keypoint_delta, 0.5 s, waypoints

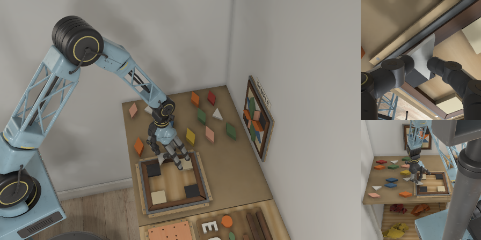R -129 1305 940, -7 99 -12, 87 0 -50, 16, tips 0 -21 176, 30 111 167, 0 18 178, -30 111 168. Base. Camera 1376, -3 76 65, 100 4 0

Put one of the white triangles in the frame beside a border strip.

R555500353508501515463501513t500502500i500500500m500496499r500500500 B500500500
